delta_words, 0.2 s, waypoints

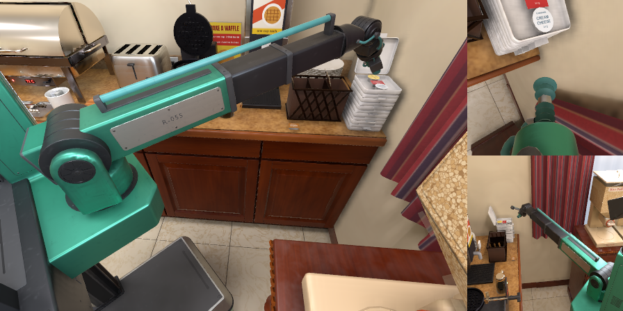R 480 315 752, 63 71 31, 78 -61 -17, 40. Camera 1474, 0 68 73, 100 0 0

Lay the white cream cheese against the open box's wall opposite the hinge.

done
